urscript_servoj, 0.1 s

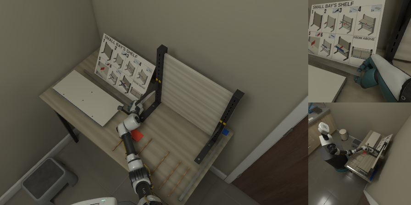R joints 41 3 56 -28 -39 81, 736 -301 24, 60 21 -77, 52 -84 17, 2, tips 17 34 124, 17 58 126, 7 44 65, -10 41 58, -21 40 53. Torso joints 278. Base. Camera -68 -132 1410, 48 -20 -86, -36 -93 2
servoj([0.7214, 0.0482, 0.9834, -0.4859, -0.6823, 1.4105])
rq_move(249)
set_thumb([0.017, 0.034, 0.124])
set_index([0.017, 0.058, 0.126])
set_middle([0.007, 0.044, 0.065])
set_ring([-0.010, 0.041, 0.058])
set_little([-0.021, 0.040, 0.053])
set_torso([0.278])
set_base([0.000, 0.000, 0.0000])

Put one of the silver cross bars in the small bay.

servoj([0.6686, 0.0744, 1.1548, -0.3860, -0.7832, 1.3117])
rq_move(255)
set_thumb([0.017, 0.045, 0.120])
set_index([0.018, 0.047, 0.121])
set_middle([0.007, 0.045, 0.063])
set_ring([-0.010, 0.041, 0.057])
set_little([-0.021, 0.041, 0.052])
set_base([0.000, 0.000, -0.0002])
